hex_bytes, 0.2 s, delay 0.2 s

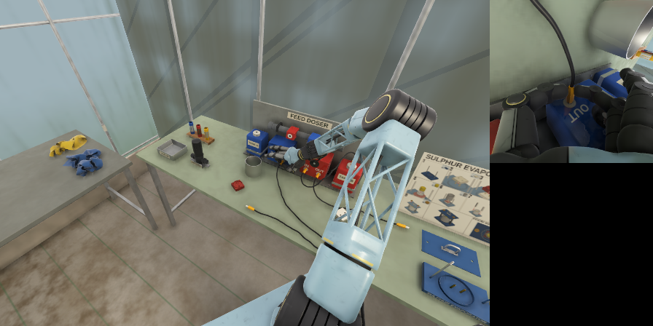R 206 797 915, -47 74 48, -68 -65 34, 7, tips 0 -17 157, 30 95 176, 0 13 160, -30 104 172. Base. Head -23 41. Camera 1705, 0 65 76, 100 0 0

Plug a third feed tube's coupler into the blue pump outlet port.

7FD7F87F0800800800FFF800800800800800800800800800800800800800800800800800
